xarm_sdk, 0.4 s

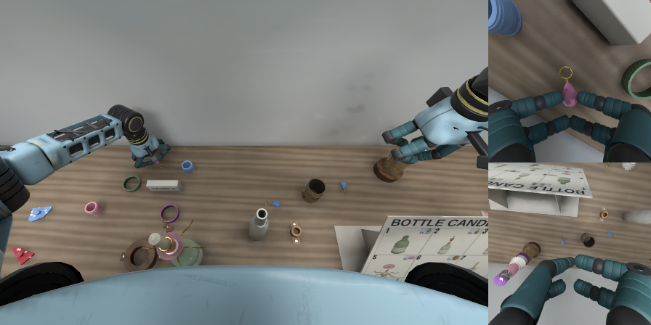R 333 -319 331, 0 0 -100, -9 100 0, 0, tips 1 1 132, 19 13 106, -19 13 106, -19 -13 105. L 509 327 22, 3 2 -100, -63 77 0, 15, tips 19 15 109, 19 -16 108, -19 -6 108, -19 6 108. Base. Head 0 60. Camera 119 0 679, 50 0 -87, 0 -100 0
right.set_servo_cartesian([333.0, -319.1, 330.8, 180.0, 0.2, -174.8])
right.set_gripper_position(0)
right.move_thumb(1.2, 0.6, 132.2)
right.move_index(18.6, 13.2, 105.9)
right.move_middle(-18.6, 12.8, 105.6)
right.move_ring(-18.6, -12.7, 105.5)
left.set_servo_cartesian([509.1, 327.0, 22.0, -179.8, 2.0, -140.7])
left.set_gripper_position(113)
left.move_thumb(18.5, 15.5, 108.6)
left.move_index(18.6, -15.5, 108.2)
left.move_middle(-18.6, -6.3, 108.2)
left.move_ring(-18.6, 6.4, 108.2)
base.move(0.0, 0.0, 0.0)
head.move(0.1, 60.2)

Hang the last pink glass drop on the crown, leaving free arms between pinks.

right.set_servo_cartesian([333.1, -319.1, 330.7, 180.0, 0.2, -174.8])
right.move_thumb(1.2, 0.1, 132.9)
right.move_index(18.6, 13.0, 105.7)
right.move_middle(-18.6, 12.7, 106.2)
right.move_ring(-18.6, -12.8, 105.4)
left.set_servo_cartesian([509.0, 327.9, 28.4, -179.9, 1.9, -140.6])
left.set_gripper_position(1)
left.move_thumb(18.5, 12.5, 106.6)
left.move_index(18.6, -12.5, 106.8)
left.move_middle(-18.6, -3.9, 106.8)
left.move_ring(-18.6, 3.9, 106.7)
head.move(0.1, 60.1)
